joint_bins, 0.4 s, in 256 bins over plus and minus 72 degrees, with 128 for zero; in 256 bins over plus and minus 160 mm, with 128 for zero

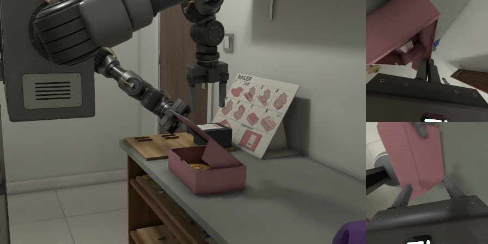R joints 114 2 -109 99 -63 15 101, 495 7 1043, 9 9 -99, 100 -3 9, 79. L joints 66 55 -102 111 0 3 7, 518 138 932, 38 -85 -37, 64 -5 77, 7. Torso joints 765. Camera -57 -1097 1264, 39 90 -22, 92 -39 2

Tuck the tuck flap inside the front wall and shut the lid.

125 111 122 106 127 138 125 208 128 128 128 128 128 127 128 0 129
